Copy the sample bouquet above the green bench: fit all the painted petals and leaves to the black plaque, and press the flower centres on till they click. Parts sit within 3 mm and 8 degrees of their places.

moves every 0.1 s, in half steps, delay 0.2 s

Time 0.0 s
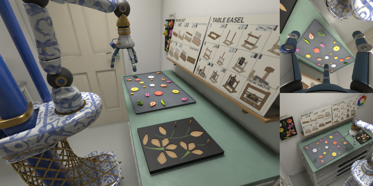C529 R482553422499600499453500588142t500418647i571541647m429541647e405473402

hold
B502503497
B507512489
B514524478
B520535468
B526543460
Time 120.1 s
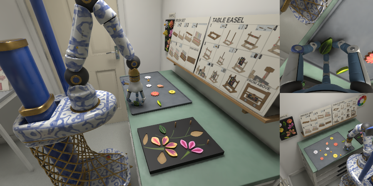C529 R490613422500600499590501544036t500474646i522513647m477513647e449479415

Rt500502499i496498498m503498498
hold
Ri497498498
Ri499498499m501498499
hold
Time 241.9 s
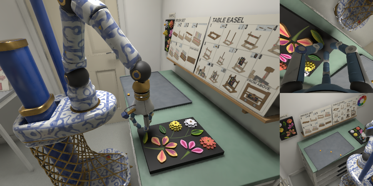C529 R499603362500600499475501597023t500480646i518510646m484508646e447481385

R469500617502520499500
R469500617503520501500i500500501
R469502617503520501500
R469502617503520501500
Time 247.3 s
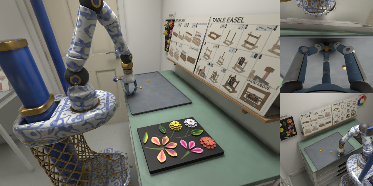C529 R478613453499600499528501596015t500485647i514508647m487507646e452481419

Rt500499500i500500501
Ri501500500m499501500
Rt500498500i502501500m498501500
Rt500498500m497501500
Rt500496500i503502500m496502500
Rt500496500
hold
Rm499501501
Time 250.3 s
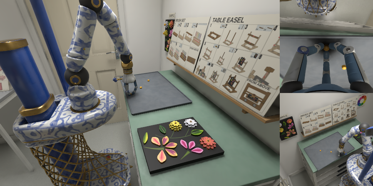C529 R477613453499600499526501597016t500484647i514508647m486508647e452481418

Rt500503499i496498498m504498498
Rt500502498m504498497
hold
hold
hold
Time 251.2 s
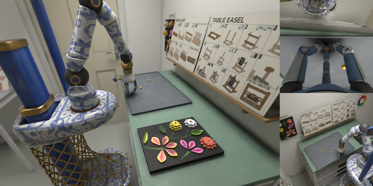C529 R477611453499600499526501597013t500486647i513507647m487507646e450480418

R535448449500506500500
R552464425501508502500
R563482408499510503500
R567494400498510501500
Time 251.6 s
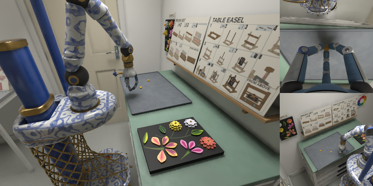C529 R482600447500600500528500596013t500486647i513507647m487507646e440476412

R567498396497510499500
R569500395499510498500
R571500395497510499500
R572500396497510499500e541516460
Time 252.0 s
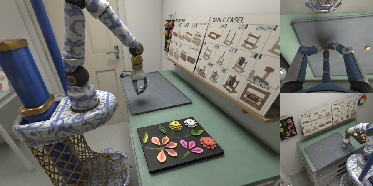C529 R496597426499600500535500594013t500486647i513507647m487507646e442476406

R570500397497510499500i497498498m502498499e544520455
R569500395497510499500
R568500398497510499500
R566500403499510498500
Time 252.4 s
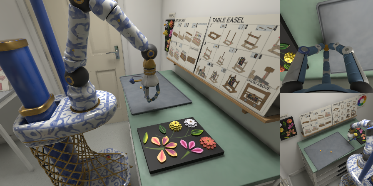C529 R511597403499600500542500591013t500486647i513507647m487507646e451480398

R560500411499510498500
R553502422497508499500
R546502433497506499500
R540504444499506498500
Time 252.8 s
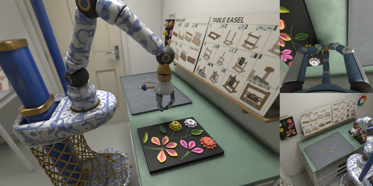C529 R525597382499600501548500587013t500486647i513507646m487507647e460486389

R531506455499506498500
R522508467
R514508480497502499500
R506508492
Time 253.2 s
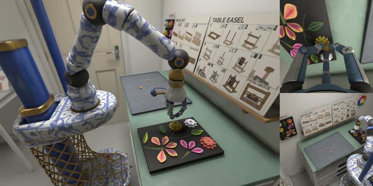C529 R534598369499600501552500585013t500486647i513507646m487507647e467492383

R501506497
R500504500
R500504500
hold
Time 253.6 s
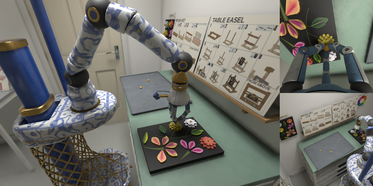C529 R536600367499600500553501585013t500486647i513507646m487507647e468493381

R500500500
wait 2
R499506498
R497512497501500497500
R497514499
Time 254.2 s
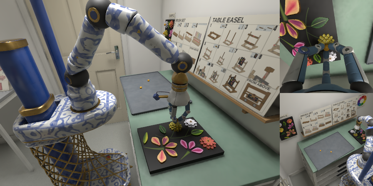C529 R536601367499600499553501585013t500486647i513507646m487507647e469494381

R500512500500500500500
R500508500
R500504500m504499499
hold
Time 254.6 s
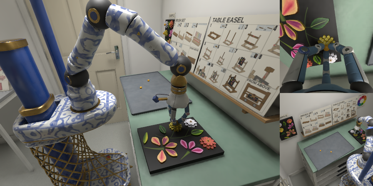C529 R536604366500600500553500585013t500485647i513507646m487507647e469494381

hold
Rt500508496i491494495m510495495
Rt500516492i481489488m519489488
R500502500t500524485i471483477m529483477
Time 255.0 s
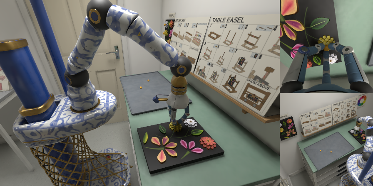C529 R536604366500600500553500585013t500486646i513507646m487507647e469494381

R500504500t500526483i468482473m532482473
R500506500t500526483m532481473
R500506500t500528481i466481470m534480469
R500506500
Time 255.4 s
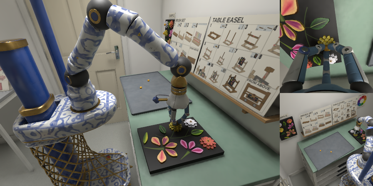C529 R536604366500600500553500585010t500488645i511506645m488507646e470495381

hold
Rm534480470
hold
hold
R500508500
R500510500
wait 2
R501502502t500515492i481490488m519488488
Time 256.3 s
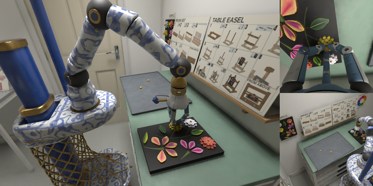C529 R535604366500600500553500585009t500488645i511506645m489507646e470495381

R501494502t500499500i499500500m501500500
R500492500i501500500m500501500
R500494500t500499499i501501499m499501499
Rt500499499i501501499m499501499
Rt500498500
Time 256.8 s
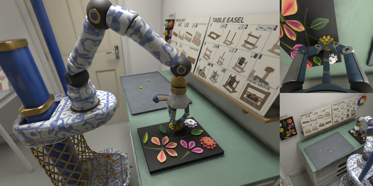C529 R535603366500600500553500585014t500486646i513507646m487508647e469494381

Ri501501500
R500502500t500498501i502501501m498501501
R500504500t500498501i502501501
R500504500t500498501i502502501
Rm499500500
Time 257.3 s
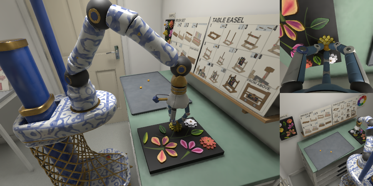C529 R536603366500600500553500585018t500483646i515508646m485509646e469494381

Rt500499500m499500500
Rt500499500m499500500
hold
Rt500502500i498499500m502499500
Rt500504500i496498500m504497500
Rt500504500
Rt500504500i496498500m504497500
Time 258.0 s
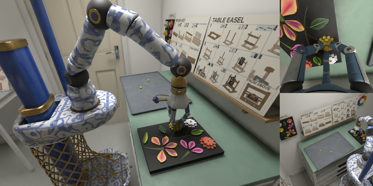C529 R536604366500600500553500585019t500483646i515509646m485509647e469494381

Rt500499500i496497500m501500500
Rt500502499i497498498m504498498
hold
Ri498499498
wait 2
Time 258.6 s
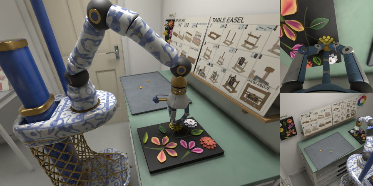C529 R536604366500600500553500585014t500485647i513507646m487507647e469494381

R500498500
R500496500
R500494500
R500494500
R500496500
Rm502498499
Rt500502499
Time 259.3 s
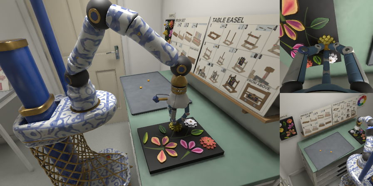C529 R536603366500600500553500585012t500486646i512507646m488507646e469494381

hold
Rm501499500
Rt500500501i499500500m501500500
R500502500t500499500i501500500m499500500
Rt500498500i502501500m499501500
Rt500497500m498501500
Rt500496500i503502500m497502500
Rt500496500i503502500m496502500
Rm496502500
R498498501i502501500
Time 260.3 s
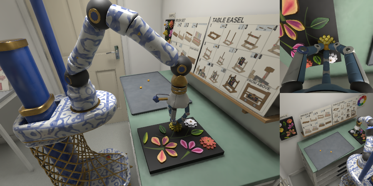C529 R536603366500600500553500585015t500483646i513508646m487507646e469494381

R495492510i502501501
R493484522t500499501m499501501
R487486541500502500500
R478492559500504500500
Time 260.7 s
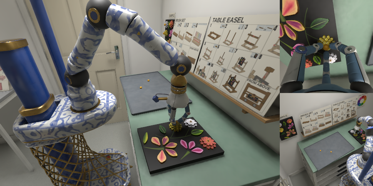C529 R535602367500600500553500585022t500481646i516509646m484509646e469494381

R472496578500506500500
R467498594500506500500
R463498606501506502500
R461498611501506502500
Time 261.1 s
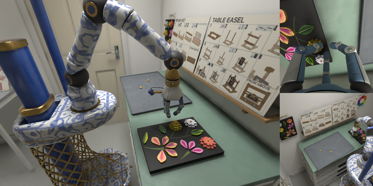C529 R531600379500600500556500583024t500480647i517510646m483510647e465489388

R461500611503506501500
R461500611503506501500
R461500611500506500500
R461500611500506500500
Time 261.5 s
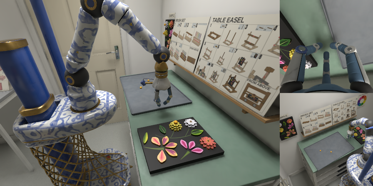C529 R522600403500600499559500580024t500480647i517510646m483510647e460484398

R461500611503506501500
R461500613503506501500
R461500613503508501500
R461500611501506502500
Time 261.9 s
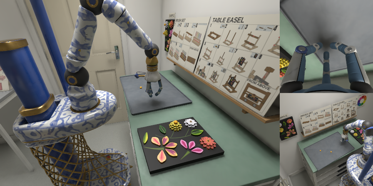C529 R514600428500600499563500577024t500480647i517510646m483510647e457482408

R461500605501506502500
R464500602502506499500
R469500592502504499500
R471500580503504501500
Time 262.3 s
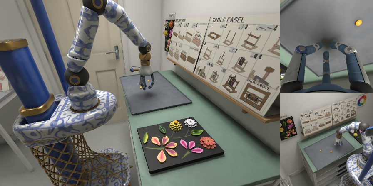C529 R505600452500600499567501574024t500480647i517510646m483510647e456482417

R475506568503504501500
R479510556502504499500
R487514541
R492516526
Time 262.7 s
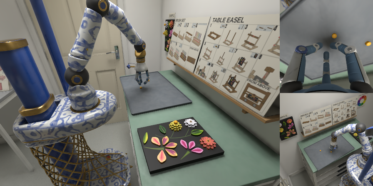C529 R498601472500600499570501571024t500480647i517510646m483510647e457485426

R496514512
R499510503
R500506500
R500504500
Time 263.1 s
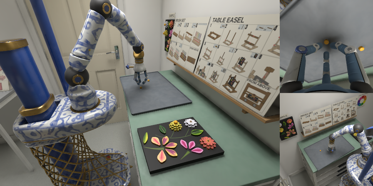C529 R496604477500600500571500571024t500480647i517510646m483510647e458486429

hold
hold
R500500500
hold
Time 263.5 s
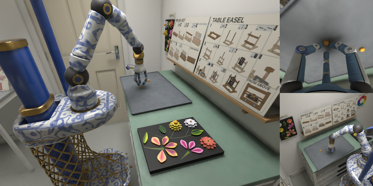C529 R496605477500600500571500571024t500480647i517510646m483510647e459487429

hold
R500508500499502503500
R502518499
R502526499
R500528500
R500524500
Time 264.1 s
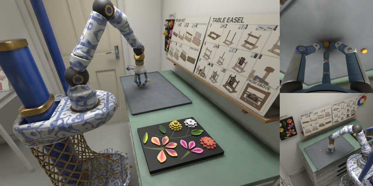C529 R497608477499600499571501570024t500480647i517510646m483510647e460488430

R499520498
hold
R500502500
hold
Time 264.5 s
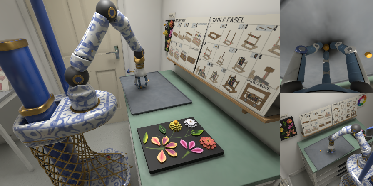C529 R496613477499600499571501570024t500480647i517510646m483510647e463490432

hold
Rt500504500i498499500m503498500
Rt500506500i496498500m505497500
Rt500506500m505497500
Rt500506499i496497500m505497499
Rt500506499i496497500m506497499
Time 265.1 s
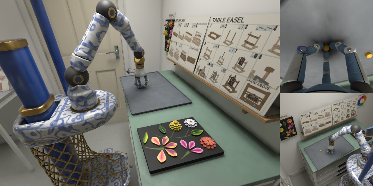C529 R496613477499600499571501570019t500483647i515509647m485509647e463490432

Rt500503498i497498498m504497497
Ri496498497m504497497
hold
Rm504498499
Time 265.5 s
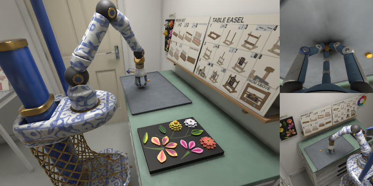C529 R496613477499600499571501570013t500487647i514508647m488507647e463490432

hold
hold
R501484497
R502466495
